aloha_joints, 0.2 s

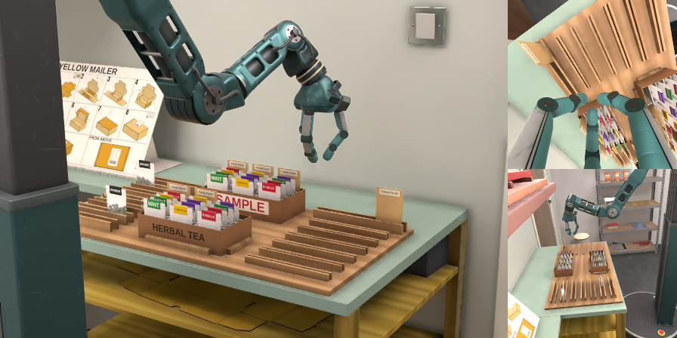R joints -6 28 86 -30 -87 -135, 569 -4 181, -1 0 -100, -71 71 0, 20, tips 0 -18 152, 16 9 152, -16 9 152. Torso joints 767. Base. Camera -686 -1124 614, 67 70 -27, 72 -69 -1
[-0.105, 0.485, 1.510, -0.525, -1.523, -2.355, 0.13, 0.000, -0.018, 0.152, 0.016, 0.009, 0.152, -0.016, 0.009, 0.152, 0.767, 0.000, 0.000, 0.000]

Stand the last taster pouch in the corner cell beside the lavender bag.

[-0.025, 0.590, 1.352, -0.488, -1.435, -2.399, 0.13, 0.000, -0.018, 0.152, 0.016, 0.009, 0.152, -0.016, 0.009, 0.152, 0.767, 0.000, 0.000, 0.000]
